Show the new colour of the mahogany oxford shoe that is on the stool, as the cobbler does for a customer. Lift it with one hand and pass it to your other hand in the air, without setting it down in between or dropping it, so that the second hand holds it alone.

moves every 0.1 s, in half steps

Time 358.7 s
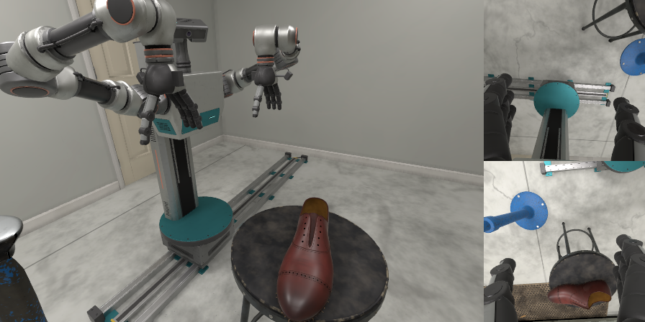C522 R457534391500600500556500583126t500425645i523574647m500574647r477574647e377499399 L523540471500600500444500417126t500576645i523426647m500426647r477426647e554496547

hold
R512504497499494502500
R532508494498486503500e533494492
R549512491498478503500
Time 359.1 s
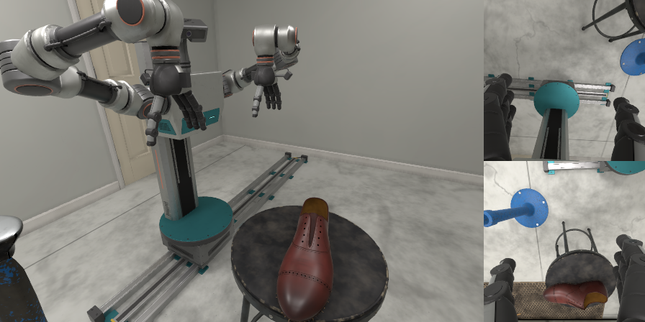C522 R460535390499600499552501586126t500425645i523574647m500574647r477574647e381498398 L523540471500600500444500417126t500576645i523426647m500426647r477426647e554496546

R558514489496470505500
R561514488496464505500
R561516488496464505500
R562516487495466506500
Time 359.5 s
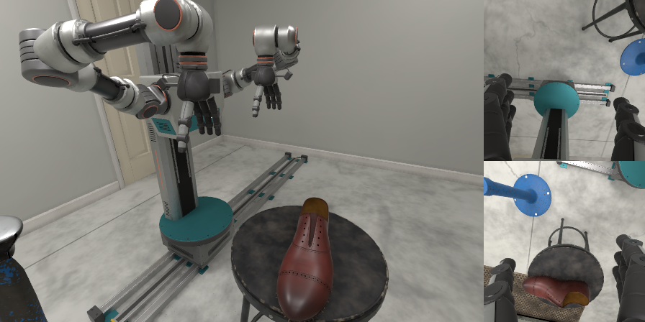C522 R475539387494600496525505597126t500425645i523574647m500574647r477574647e394494397 L523540471500600500444500417126t500576645i523426647m500426647r477426647e554496547

R562516487495466506500
R563516489496464505500
R561516488496464505500
R561518488496466505500
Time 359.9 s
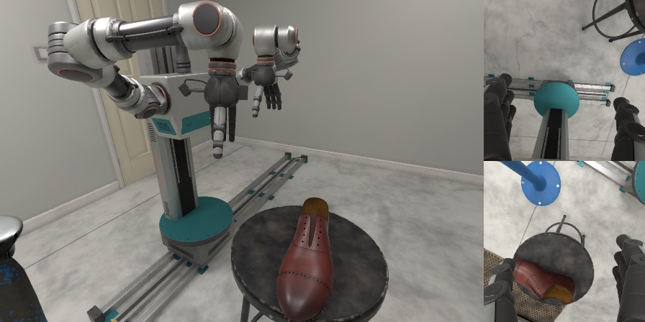C522 R488542384491599492498508600126t500425645i523574647m500574647r477574647e410491397 L523540471500600500444500417126t500576645i523426647m500426647r477426647e554496547

R561518488494466505500e563492509
R562516487494464505500e563492512
R561516488496464505500
R560518487496466505500
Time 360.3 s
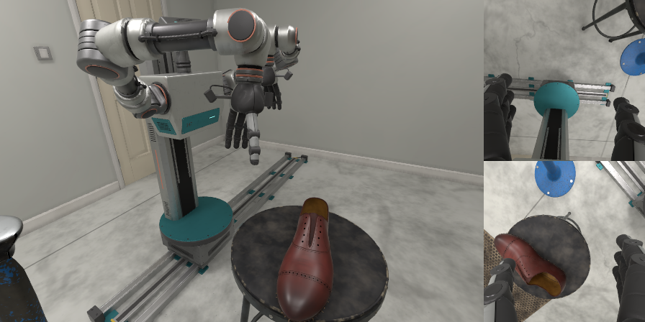C522 R502546381489598486471510595126t500425645i523574647m500574647r477574647e424490399 L523540471500600500444500417126t500576645i523426647m500426647r477426647e554496547

R561520485495466504500
R560520487494464505500
R560520487495464506500
R560520487495466506500
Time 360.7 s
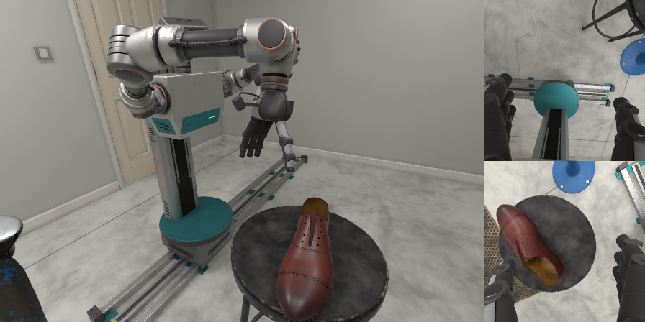C522 R515551378489597481446511584126t500425645i523574647m500574647r477574647e438493403 L523540471500600500444500417126t500576645i523426647m500426647r477426647e554496547

R558522486496466505500
R558524486496464505500
R558526486495464504500
R556528485494466505500
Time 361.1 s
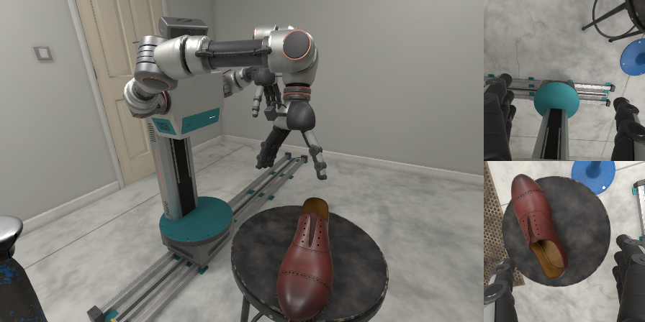C522 R528556374491596475425510566126t500425645i523574647m500574647r477574647e451498407 L523540471500600500444500417126t500576645i523426647m500426647r477426647e554496547

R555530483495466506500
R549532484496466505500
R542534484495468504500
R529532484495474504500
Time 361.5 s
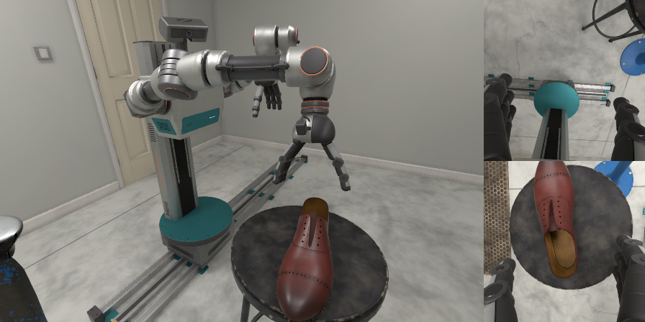C522 R538563371493595471411507545126t500425645i523574647m500574647r477574647e462505412 L523540471500600500444500417126t500576645i523426647m500426647r477426647e554496547

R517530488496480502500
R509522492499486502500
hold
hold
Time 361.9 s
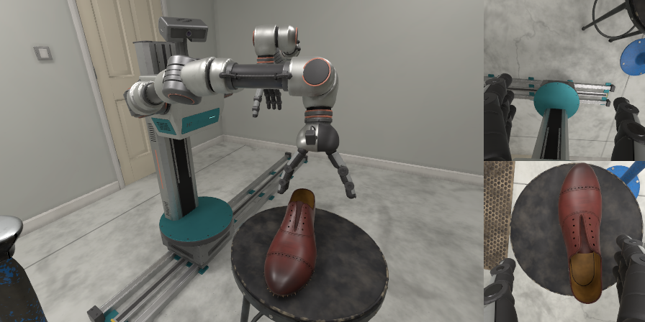C522 R540567369494595469408507538126t500425645i523574647m500574647r477574647e464509412 L523540471500600500444500417126t500576645i523426647m500426647r477426647e554496547

R498502503
R489520514503500500500t500506500i500494500m500494500r500494500
R480542527507500500500t500511500i500489500m500489500r500489500
R474562528509502502500t500511500i500489500m500489500r500489500
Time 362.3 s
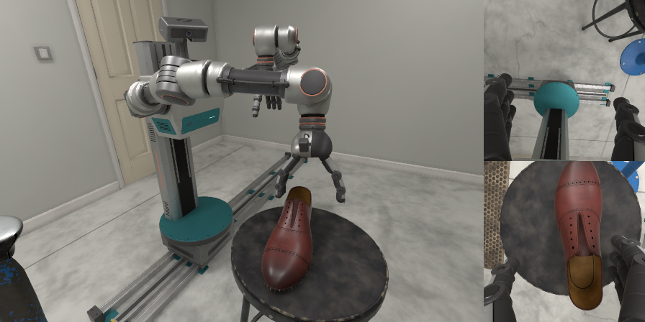C522 R537573373494596472408505538115t500432646i523565647m500565647r477565647e461509410 L523540471500600500444500417126t500576645i523426647m500426647r477426647e554496547

R474576521512502501500t500509499i500490499m500490499r500490499
R480576510t500507499i500489499m500489499r500489499
R488568499t500506500i500490500m500490500r500490500e494524491
R494550495t500506500i500495500m500495500r500495500
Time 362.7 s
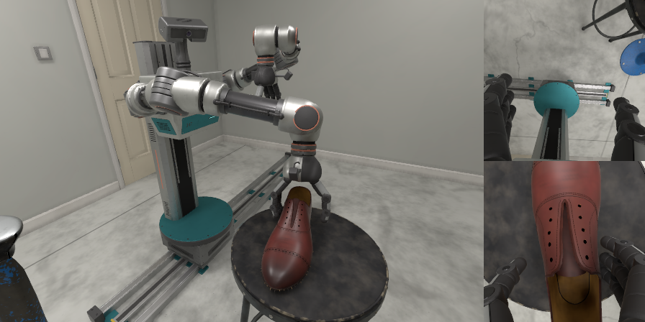C522 R533589375493597476408503539095t500440645i523553647m500553647r477553647e458515406 L523540471500600500444500417126t500576645i523426647m500426647r477426647e554496547

R498530496t500507500i500497500m500497500r500497500
R498516496t500500501i500497500m500497500r500497500
Rt500510501i500492500m500492500r500492500
R500500500t500521500i500486500m500486500r500486500
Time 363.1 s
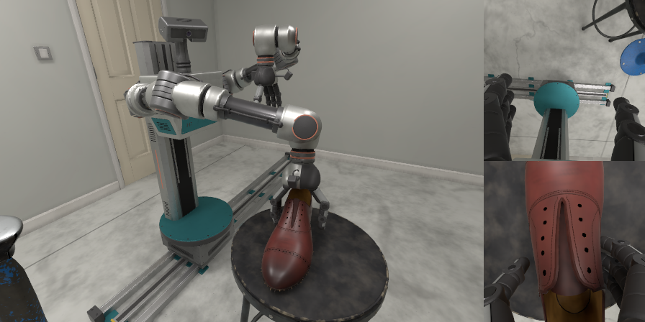C522 R533592374493597476408503539089t500444646i523550646m500550646r477549647e458517405 L523540471500600500444500417126t500576645i523426647m500426647r477426647e554496547

Rt500525499i500485500m500485500r500485500
Rt500497499i500505500m500505500r500506500
Rt500490499i500510500m500510500r500511500
Rt500489498i500511500m500512500r500512500
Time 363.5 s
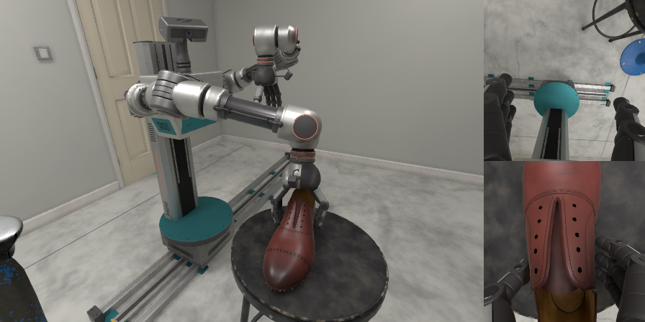C522 R533592374494597476408503539082t500450646i523550647m500550647r477549647e458517405 L523540471500600500444500417126t500576645i523426647m500426647r477426647e554496547

Rt500495499i500504500m500505500r500505500
R500500500502498501500t500507500i500492500m500492500r500492500
R500502497t500514500i500489500m500489500r500489500
R500504497502498501500t500514500i500489500m500489500r500489500
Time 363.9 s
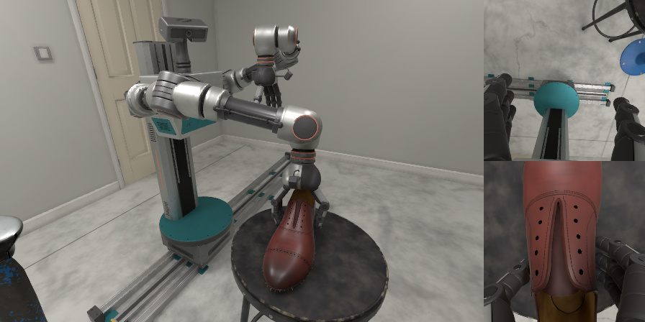C522 R533592374493597477408503538072t500455645i523545647m500545647r477543647e458517405 L523540471500600500444500417126t500576645i523426647m500426647r477426647e554496547

Rt500508500i500488500m500488500r500488500
Rt500493500i500501500m500501500r500488500
Rt500499500i500498500m500499500r500499500
R500502500t500514498i500494499m500495499r500497499
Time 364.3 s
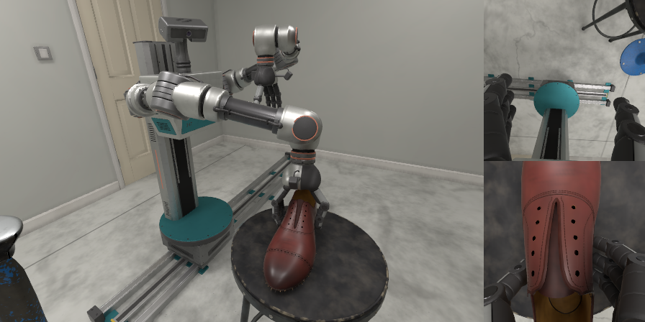C522 R533592374493597477407502538073t500452645i523543647m500543647r477537647e458517405 L523540471500600500444500417126t500576645i523426647m500426647r477426647e554496547

Rt500528495i500486498m500486498r500493498
Rt500529495m500486498r500490498
Rt500531493i500481497m500481497r500483497
Ri500480497m500480497r500482497
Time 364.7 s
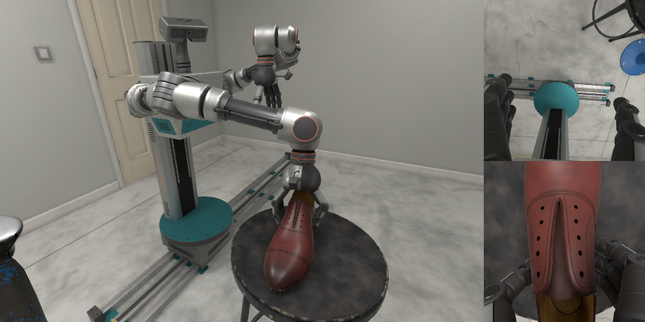C522 R533593374493597477407502538062t500459645i523540646m500539646r477537646e458518405 L523540471500600500444500417126t500576645i523426647m500426647r477426647e554496547

Ri500480497m500480497
hold
hold
hold
R499482502 L504498498500498503500
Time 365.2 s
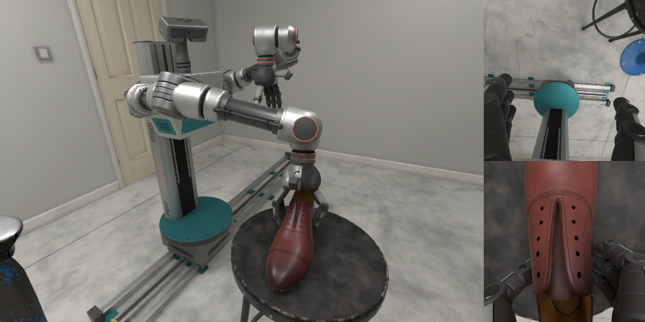C522 R533592374493597477407502538059t500460644i523537646m500536646r477534646e458518405 L523540471500600500444500417126t500576645i523426647m500426647r477426647e554496547

R498462506 L505496496500496503500
R495444516500492500500t500528494i500485498m500485498r500487498 L508496496501494506500
R490436527499484502500 L509494494501492508500
R486442532499476502500 L512492494500490510500
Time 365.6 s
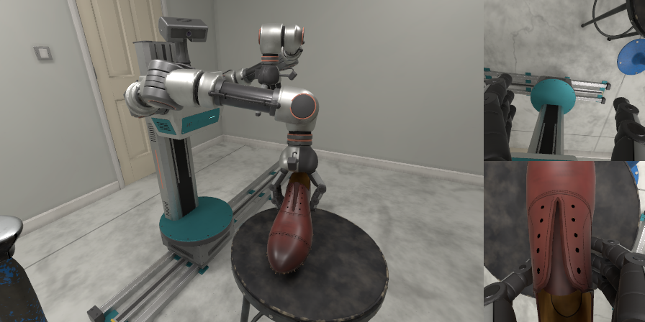C522 R531581378495597477405502530059t500460644i523537647m500536647r477534646e454511405 L525539469494600501449498414126t500576645i523426647m500426647r477426647e554497546

R485454536499468502500 L513492492500490510500
R484462538499464502500 L514494491501490508500
R484466538499464502500 L513494492503490510500
R483468540500466500500 L512494494502490511500
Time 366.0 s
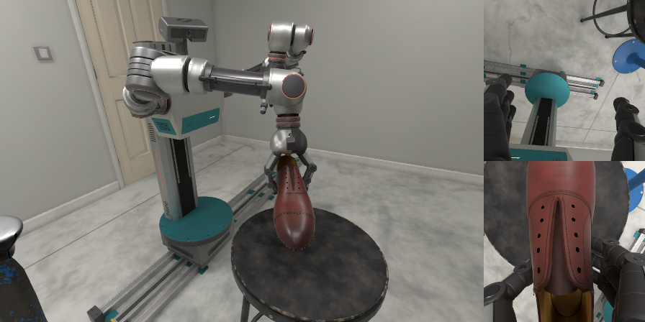C522 R528573387501597475400502503059t500460644i523537647m500536647r477534646e447504402 L528537467487599501456495410126t500576645i523426647m500426647r477426647e555498546

R483470542500466500500 L513494492500490510500
R482474544499464502500 L513494492501490508500
R481476546499464502500e472476497 L513494492501490508500
R481476546499466502500 L513494492500490510500
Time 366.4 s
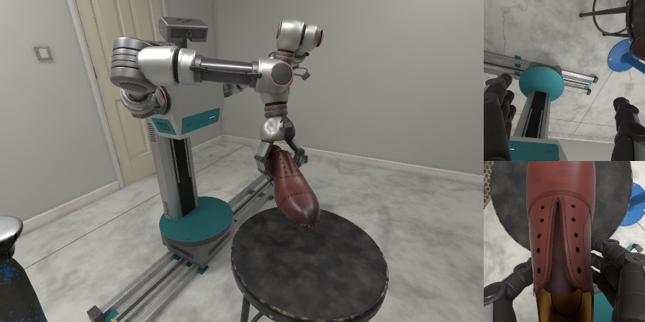C522 R524567396507597476403501476059t500460644i523537647m500536647r477534646e439499401 L531536466479598500463493407126t500576645i523426647m500426647r477426647e555500545

R481478546499466502500 L512494494502490511500
R483480547497464500500 L512494494502490511500
R481480546498464499500 L512494491500490510500
R481480546500466500500 L512494491501490508500
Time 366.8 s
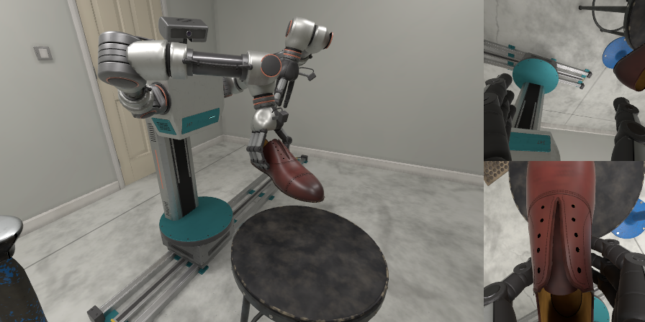C522 R520563407514596478413501451059t500460644i523537647m500536647r477534646e433496400 L533535464471596499472491405126t500576645i523426647m500426647r477426647e555502544

R481482546499466502500 L513494492501490508500
R481484546499464502500 L513494492502490511500
R481484548499464502500 L513494492502490511500
R480484547500466500500 L512494491501490508500
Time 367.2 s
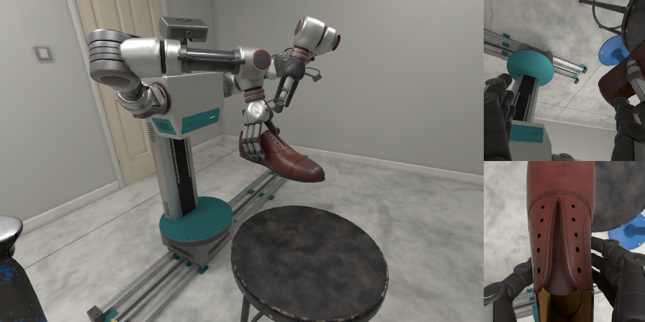C522 R516560417519596481430500429059t500460644i523537647m500536647r477534646e429495399 L536533462464593498480490403126t500576645i523426647m500426647r477426647e555504543

R480486547500466500500e483490500 L512494491500490510500
R480486547500464500500 L513494492500490510500
R481486548499464502500 L515496494500490510500
R481486548499466502500 L512496491502490511500
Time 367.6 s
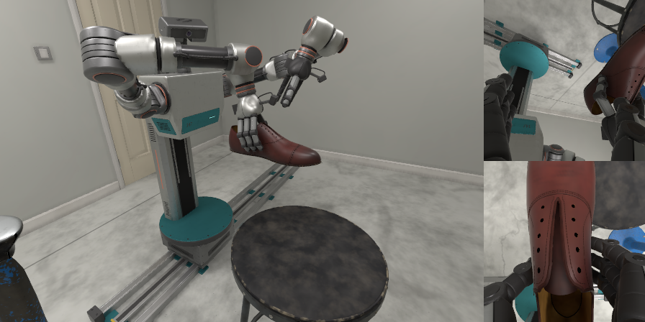C522 R512557428522596486451499413059t500460644i523537647m500536647r477534646e426493398 L539532460457590496488490401126t500576645i523426647m500426647r477426647e555506541

R481486548500466500500 L512496491503490510500
R480486547498464499500 L512496491501490508500
R480488547498464499500 L512496491500490510500
R483488547500466500500 L512496491502490511500
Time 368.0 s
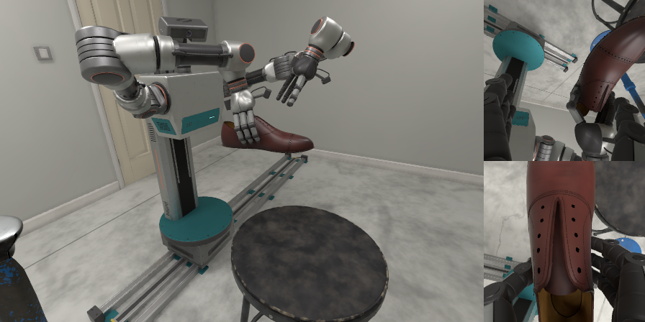C522 R508555439526596492476498403059t500460644i523537647m500536647r477534646e424493398 L541531458450586493496490401126t500576645i523426647m500426647r477426647e554508539

R481490546500466500500 L513498490503490510500
R482490544500466500500e498494503 L510500490501490508500
R482490541500470500500 L504504491501490508500
R485490536500476500500 L502506494500492507500
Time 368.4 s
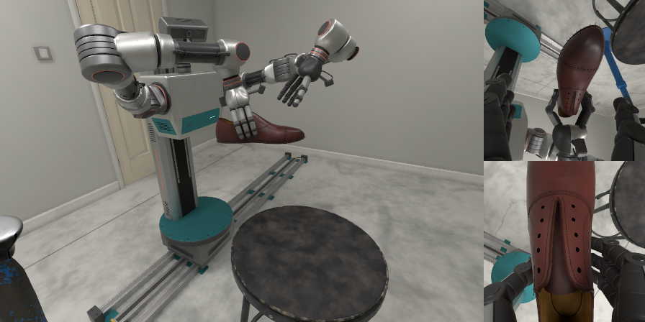C522 R504553448526596498500497400059t500460644i523537647m500536647r477534646e424492398 L543531456445583491505492400126t500576645i523426647m500426647r477426647e553510537

R489492529500484500500 L500506497499496504500
R495494516500492500500 L498504499500498503500
hold
hold
hold
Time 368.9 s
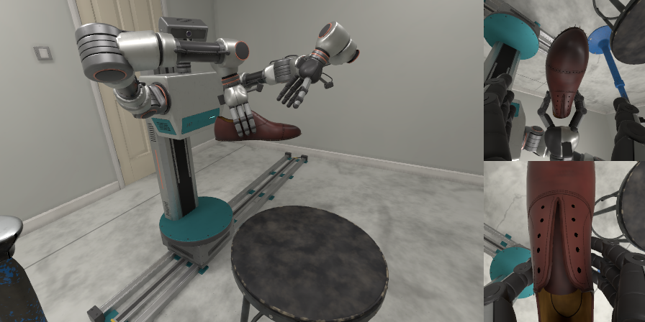C522 R503552451526597499506497400059t500460644i523537647m500536647r477534646e424492399 L543532455444582490506492401126t500576645i523426647m500426647r477426647e554511537

L485522496t500495500i500505500m500505500r500505500
L469544492500502500500
L457560491t500495500i500505500m500505500r500505500
L453566490499502502500t500496500i500504500m500504500r500504500
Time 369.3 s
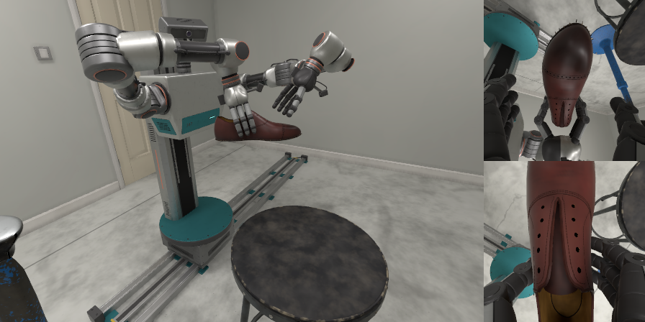C522 R503552451526597499506497400059t500460644i523537647m500536647r477534646e424492399 L537540454444582490505492400122t500571645i523431647m500431647r477431647e555516538

L456564492499502502500t500497500i500504500m500504500r500504500
L463554493t500497500i500503500m500503500r500503500
L472540494t500497500
L480526497t500494502i500503501m500503501r500503501
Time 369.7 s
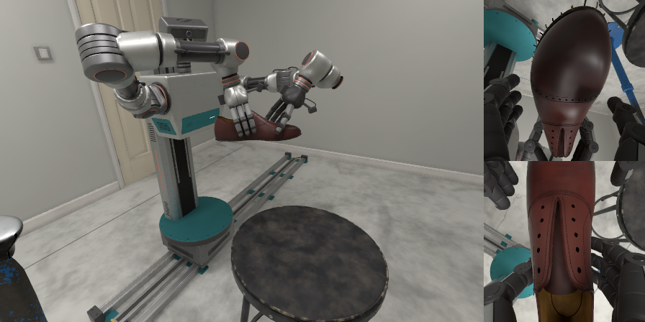C522 R503552451526597499506498400059t500460644i523537647m500536647r477534646e424492399 L528552452443582491504492400114t500567645i523436647m500436647r477436647e557523539

L490512500t500500499i500501500m500501500r500501500
Lt500496501i500502500m500502500r500502500
Lt500487502i500507501m500507501r500507501
Lt500498500i500501500m500501500r500501500
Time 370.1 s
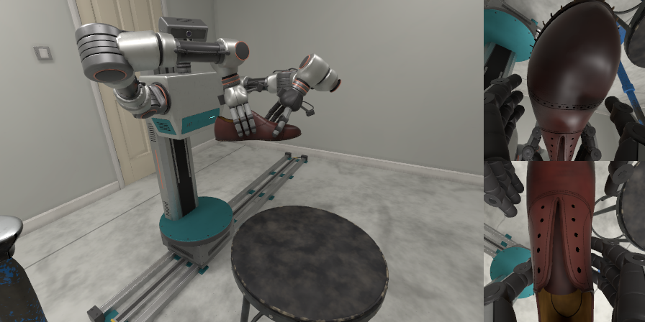C522 R503552451526597499506497400059t500460644i523537647m500536647r477534646e424492399 L527554452443582491504492400109t500564646i523438647m500438647r477438647e557524539

Lt500502498i500500499m500500499r500500499
L498502499t500500498i500504499m500504499r500504499
L497504500t500492498i500510499m500510499r500510499
Lt500490500i500511500m500511500r500511500
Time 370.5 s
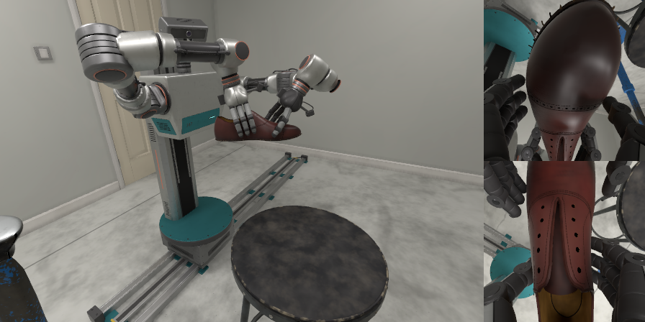C522 R503552451526597499506497400059t500460644i523537647m500536647r477534646e424492399 L527554452443582491504492400097t500559645i523444647m500444647r477444647e557524539

Ri500484497m500484497 Lt500491500i500512500m500512500r500512500
Lt500493500i500512500m500512500r500512500
Lt500501500i500499500m500499500r500512500
Lt500499500i500501500m500501500r500501500
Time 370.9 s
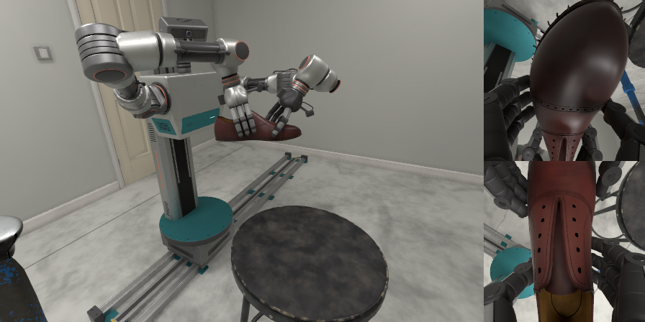C522 R503552451526597499505497400058t500460645i523538647m500536647r477534646e424492399 L527554452443582491504491400086t500555645i523452647m500451647r477454647e557524539

R499498502500498497500 Lt500485501i500507500m500507500r500505500
Lt500472498i500515499m500515499r500511499
Lt500471497i500516499m500516499r500514499
Lt500468495i500521498m500521498r500519498
Lr500520498
hold
Lr500519498
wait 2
R499498502500500500500t500514498i500492499m500492499r500493499
Rt500499500i500499500m500499500r500499500
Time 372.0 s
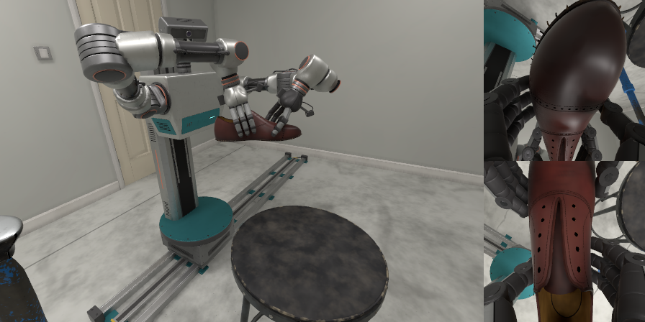C522 R503552451526596499505497400058t500461645i523538647m500536647r477534646e424492399 L527554452443582490504491400080t500551645i523454646m500453646r477455647e557524539

R499496502i500501500m500501500r500501500
R497494500t500499500i500501500m500501500r500502500
R496488499t500499500i500502500m500502500r500502500
R493480500t500498500i500502500m500502500r500502500
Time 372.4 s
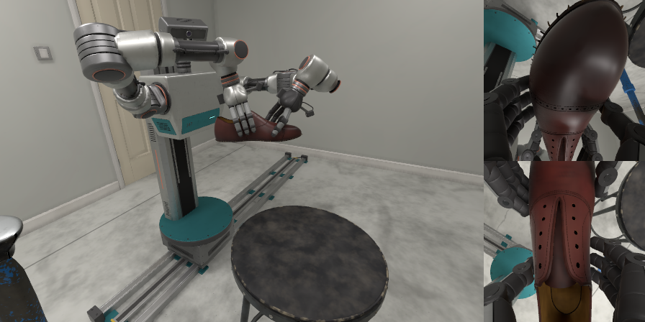C522 R503551451527596499506497400062t500458645i523540647m500539647r477536646e424492399 L527555452443582491504491400081t500552645i523454646m500453646r477455647e557524539

R486462499t500491500i500508500m500509500r500511500
R477442498t500487500i500513500m500513500r500519500
R466428492t500483500i500516500m500517500r500521500e459478505
R455422487t500483500i500518499m500518499r500518499e449478505
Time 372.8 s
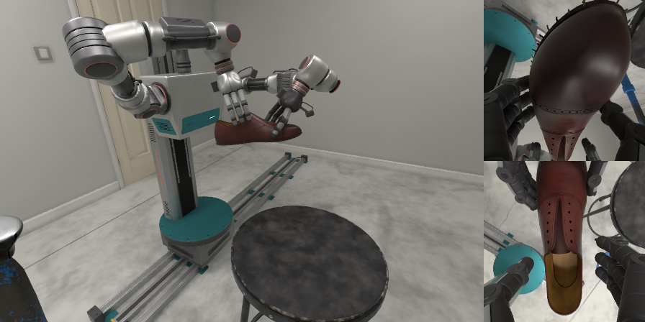C522 R498539450527596499506497400086t500447645i523552647m500551647r477553647e417488399 L527555452443582491504492400081t500552645i523454646m500453646r477455647e557524539

R443426480t500482500i500515500m500518500r500514500e438490499
R435436474t500484500i500513500m500514500r500516500e434502496
R433450470i500508500r500511500e432510494
R434464468i500507500m500506500
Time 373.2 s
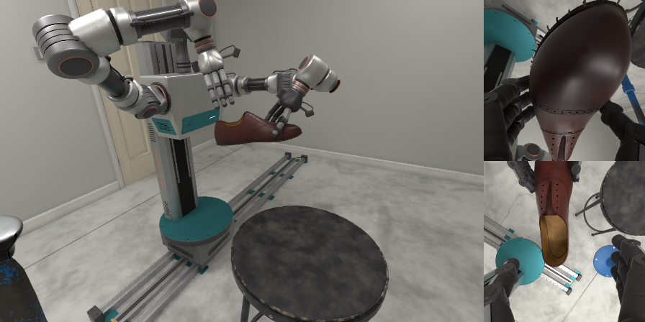C522 R486526446527596499506497400122t500430645i523568647m500569647r477571647e403488399 L527555452443582491504491400081t500552645i523454646m500453646r477455647e557524539

R445476474t500496500
R460484480
R478492489i500501500
hold
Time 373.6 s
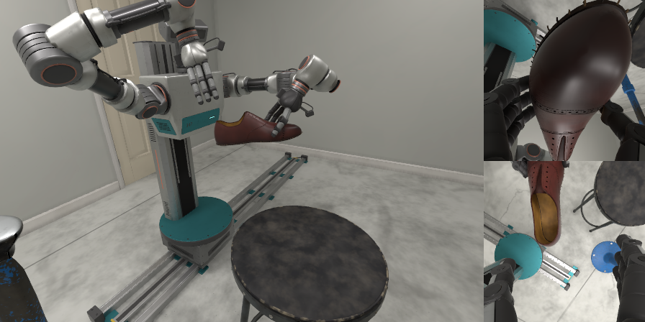C522 R475521441527596499506498400126t500425645i523574647m500574647r477574647e394492398 L527555452443582491504492400081t500552645i523454646m500453646r477455647e557524539

hold
hold
hold
hold
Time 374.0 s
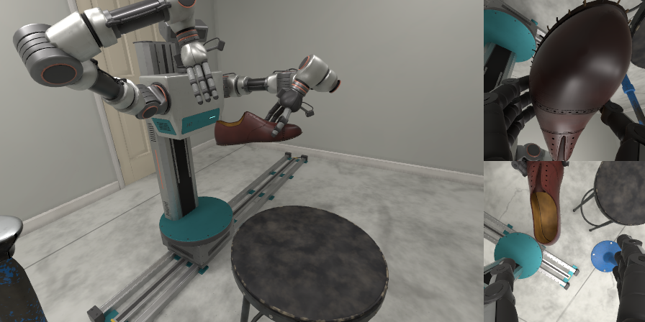C522 R475521441527596499506497400126t500424645i523575647m500574647r477574647e394492398 L527555452443582491504492400081t500552645i523454646m500453646r477455647e557524539

hold
hold
hold
hold
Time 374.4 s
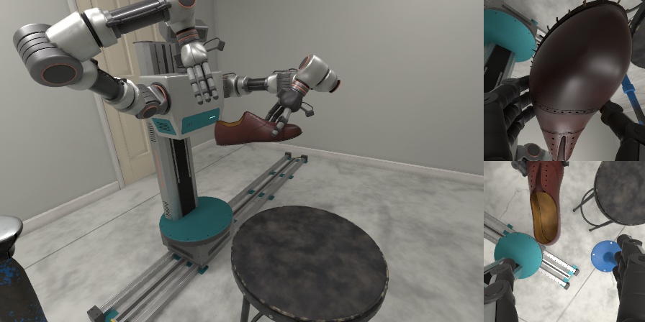C522 R475521441527596499506497400126t500424645i523575647m500574647r477574647e394492398 L527555452443582491504492400081t500552645i523454646m500453646r477455647e557524539

hold
hold
hold
hold
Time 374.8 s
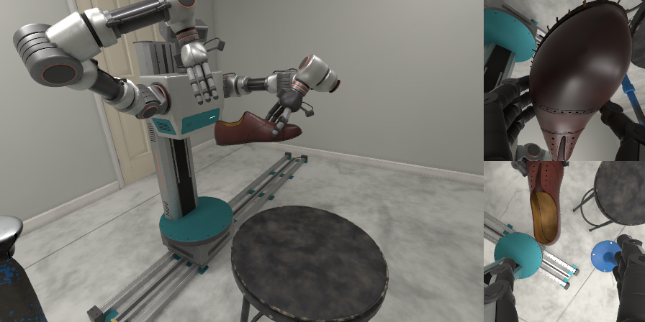C522 R475521441527596499506497400126t500424645i523575647m500574647r477574647e394492398 L527555452443582491504492400081t500552645i523454646m500453646r477455647e557524539

done
